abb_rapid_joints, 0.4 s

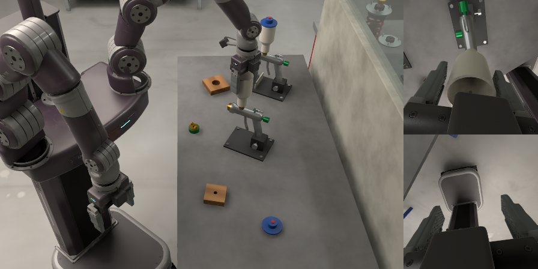R joints -10 8 28 125 0 19 10, 320 -140 244, 0 0 -100, 0 -100 0, 94. L joints 52 17 27 99 1 36 -62, 293 485 269, 1 0 -100, -17 -99 -1, 73. Torso joints 785. Base. Camera 891 -508 1179, -44 56 -71, 78 62 1
T_ROB_R: MoveAbsJ [-10.4,8.3,27.9,125.2,0.0,18.7,10.4], vmax, fine, tool0;
T_ROB_R: g_MoveTo 94.0;
T_ROB_L: MoveAbsJ [52.0,17.4,26.8,99.0,0.6,36.2,-61.9], vmax, fine, tool0;
T_ROB_L: g_MoveTo 73.3;
Set_torso [784.9];
Set_base [0.0,0.0,0.0];

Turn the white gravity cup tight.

T_ROB_L: MoveAbsJ [52.0,17.2,26.8,99.1,0.5,36.2,-10.4], vmax, fine, tool0;
Set_base [-0.2,0.1,0.0];
